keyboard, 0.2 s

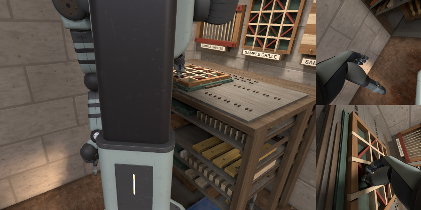R 120 275 1008, 20 98 1, 15 -4 99, 1, tips 12 33 104, 19 47 105, 5 47 105, -8 36 47. L -289 660 757, -3 100 7, 35 8 -93, 81, tips 13 10 103, 18 -89 104, 3 -89 105, -11 -90 102. Base. Camera 1150, 1 40 92, 100 -3 0

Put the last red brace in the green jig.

R> f5 s1 x1
